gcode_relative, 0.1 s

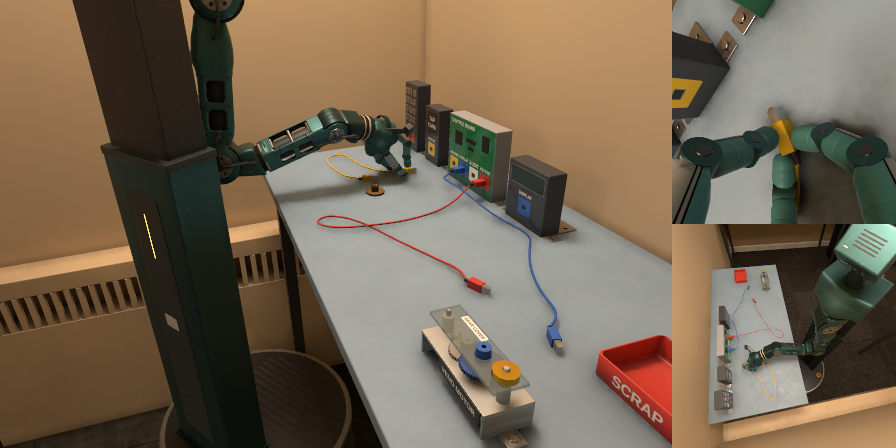R 427 -206 20, 55 -23 -80, -74 31 -60, 13, tips 0 -13 153, 14 8 153, -13 7 153. Base. Camera -589 -867 461, 67 60 -44, 64 -77 -6

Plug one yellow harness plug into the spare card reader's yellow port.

G91 G1 X0.0 Y0.0 Z0.0 A0.0 B0.0 C0.0 S0.0
